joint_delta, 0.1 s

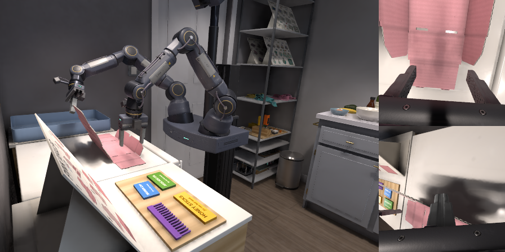R joints 21 44 15 67 16 56 -28, 645 -219 1030, 32 63 -71, 21 -78 -59, 0. L joints -44 50 -42 96 25 47 -98, 491 70 934, 3 -13 -99, -100 5 -4, 80. Torso joints 545. Base. Camera 905 921 1271, -63 -73 -27, -77 64 5

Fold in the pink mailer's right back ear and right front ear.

R528505519482468553388500 L388499484547490447589500
